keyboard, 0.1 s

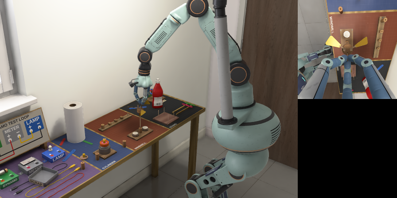R -32 828 1753, -6 100 -4, -30 2 95, 0, tips 0 -8 147, 7 4 147, -6 4 146. Camera 1021, 0 42 91, 100 0 0

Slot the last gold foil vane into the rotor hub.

> a1 f2 e1 l1
